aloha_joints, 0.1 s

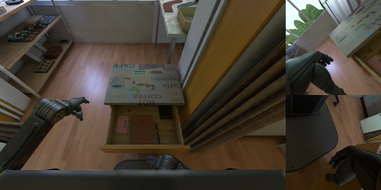R joints -14 33 -57 118 4 -61 -49, 188 -70 464, 38 -28 -88, -20 90 -38, 21, tips 13 21 104, 20 55 105, 5 54 105, -8 34 56, -18 32 50. L joints -15 47 3 133 30 -74 30, 400 301 673, 0 0 -100, -100 0 0, 81, tips 13 11 103, 18 -89 104, 3 -89 105, -10 -90 102, -24 -88 85. Torso joints 533. Base. Head 0 54. Camera 124 1 1193, 58 0 -81, 0 -100 0
[-0.260, 0.823, 0.047, 2.324, 0.531, -1.297, 0.522, 1.00, 0.013, 0.011, 0.103, 0.018, -0.089, 0.104, 0.003, -0.089, 0.105, -0.010, -0.090, 0.102, -0.024, -0.088, 0.085, -0.250, 0.572, -0.999, 2.057, 0.065, -1.071, -0.856, 0.26, 0.013, 0.021, 0.104, 0.020, 0.055, 0.105, 0.005, 0.054, 0.105, -0.008, 0.034, 0.056, -0.018, 0.032, 0.050, 0.533, 0.000, 0.000, 0.000, -0.002, 0.949]

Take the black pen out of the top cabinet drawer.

[-0.259, 0.823, 0.047, 2.324, 0.531, -1.298, 0.522, 1.00, 0.013, 0.011, 0.103, 0.018, -0.089, 0.104, 0.003, -0.090, 0.105, -0.010, -0.090, 0.102, -0.024, -0.089, 0.086, -0.261, 0.681, -0.839, 2.241, 0.460, -1.066, -0.727, 0.09, 0.014, 0.035, 0.100, 0.019, 0.048, 0.103, 0.005, 0.048, 0.102, -0.008, 0.034, 0.054, -0.018, 0.033, 0.048, 0.533, 0.000, 0.000, 0.000, -0.004, 0.949]
